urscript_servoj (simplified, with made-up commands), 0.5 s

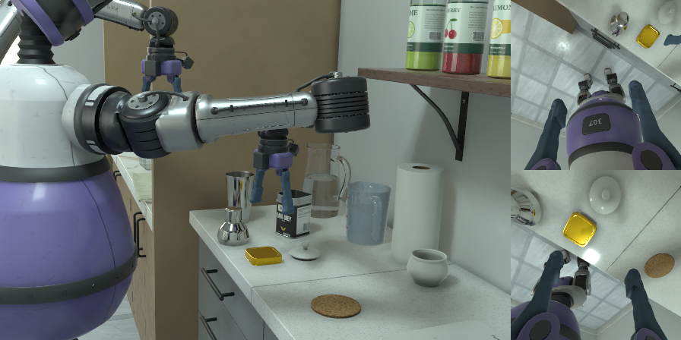R joints 119 72 -123 123 -86 81 -107, 381 -348 156, -1 0 -100, -43 -90 1, 100. L joints 141 -1 -113 90 -36 75 -108, 373 -56 345, 0 0 -100, 0 -100 0, 100. Torso joints 300. Camera -812 -880 519, 88 42 -21, 44 -90 3
right: servoj([2.0822, 1.2647, -2.1549, 2.1543, -1.4936, 1.4190, -1.8592])
right: rq_move(0)
left: servoj([2.4633, -0.0097, -1.9759, 1.5692, -0.6368, 1.3135, -1.8864])
left: rq_move(0)
set_torso([0.300])

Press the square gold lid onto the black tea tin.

right: servoj([1.8156, 1.0544, -2.1386, 2.0085, -1.6150, 1.1978, -1.4773])
left: servoj([2.4638, -0.0087, -1.9750, 1.5689, -0.6359, 1.3151, -1.8867])
set_torso([0.299])
